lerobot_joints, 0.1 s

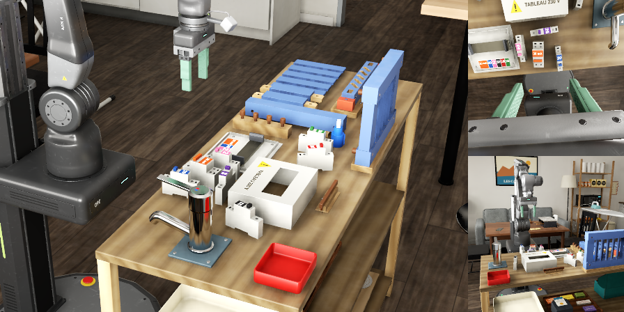R joints -7 7 87 0 87 7, 423 -17 1134, 0 1 -100, 0 -100 -1, 70. Torso joints 416. Base. Camera 1131 -1415 1773, -35 81 -47, 91 41 2
{"j1.pos": -7.4, "j2.pos": 6.7, "j3.pos": 86.5, "j4.pos": 0.4, "j5.pos": 86.8, "j6.pos": 7.4, "grip.pos": 64, "t1.pos": 415.6, "forward.pos": 0.0, "left.pos": 0.0, "turn_left.pos": 0.0}

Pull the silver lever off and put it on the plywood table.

{"j1.pos": -0.7, "j2.pos": 10.9, "j3.pos": 84.4, "j4.pos": -0.1, "j5.pos": 84.8, "j6.pos": 0.7, "grip.pos": 62, "t1.pos": 415.6, "forward.pos": 0.0, "left.pos": 0.1, "turn_left.pos": 0.0}
